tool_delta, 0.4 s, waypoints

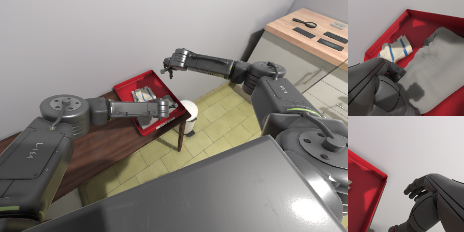R -31 488 561, -7 98 16, -37 -17 91, 62, tips 12 2 104, 18 76 105, 3 77 105, -10 77 102, -23 78 91. L -100 612 376, -1 100 2, 56 2 -83, 81, tips 12 7 104, 18 -86 105, 3 -87 105, -11 -87 102, -24 -86 87. Base. Camera 630, 0 87 50, 100 0 0

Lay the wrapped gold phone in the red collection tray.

R500500500500500500501t500500500i500500500m500500500r499500500l500500500 L501500483t500502500i500500500m500499500r500500500l500500500 B500500500
